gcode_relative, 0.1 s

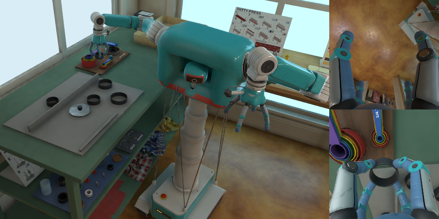R 48 -665 131, 1 0 -100, 64 77 0, 48, tips 0 -30 123, 30 0 123, 0 31 123, -32 0 123. L 422 370 367, 1 0 -100, 1 -100 0, 126, tips 0 73 123, 73 0 123, 0 -73 123, -73 0 123. Base. Camera 1299 575 987, -70 -42 -58, -56 83 7

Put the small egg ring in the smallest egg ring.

T1 G91 G1 X-21.1 Y-9.5 Z-0.5 A0.0 B0.0 C0.0 S33.4
